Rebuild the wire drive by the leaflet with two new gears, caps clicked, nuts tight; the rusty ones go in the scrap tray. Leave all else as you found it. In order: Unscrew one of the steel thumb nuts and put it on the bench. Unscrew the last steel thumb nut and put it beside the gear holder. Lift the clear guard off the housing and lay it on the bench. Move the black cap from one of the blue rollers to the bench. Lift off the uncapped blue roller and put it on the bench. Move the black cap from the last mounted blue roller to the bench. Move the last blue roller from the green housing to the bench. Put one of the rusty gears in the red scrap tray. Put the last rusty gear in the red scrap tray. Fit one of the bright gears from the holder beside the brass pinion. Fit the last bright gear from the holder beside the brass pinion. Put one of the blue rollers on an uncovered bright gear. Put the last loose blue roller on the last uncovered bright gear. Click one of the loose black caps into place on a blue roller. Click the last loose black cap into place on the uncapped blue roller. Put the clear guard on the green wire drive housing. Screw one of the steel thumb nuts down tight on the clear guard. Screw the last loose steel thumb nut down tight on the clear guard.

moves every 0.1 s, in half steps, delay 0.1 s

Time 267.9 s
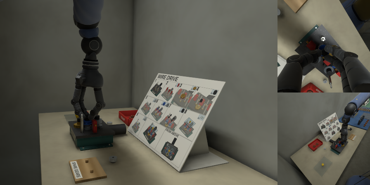C508 R453553467493600503407493536010t500481676i515513677m485514677e479432365

Rt500497500i500503500m500503500
Rm500503500
Ri500503500
R496496502t500502500
R496482502
R498464501499498498500t500498500i500506500m500505500
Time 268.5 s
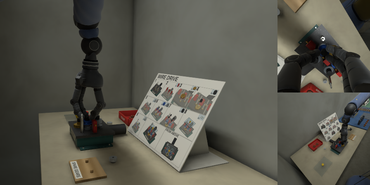C508 R453552467493600503407493536014t500480676i515516677m485516677e479432365

R498446501499486498500t500492500i500510500m500509500e483466489
R495432503500472500500i500509501m500509501e478458489
R494418510500462500500i500506501e476452497
R492410515499454498500e475446504
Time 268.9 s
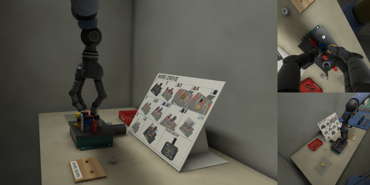C508 R452541467493600502403493523029t500473676i515525678m485525678e474423364

R489408526499450498500e475442520
R484412538497450499500i500501500m500501500e473436535
R477424555497452499500e463416554
R471444570499452498500e464422569
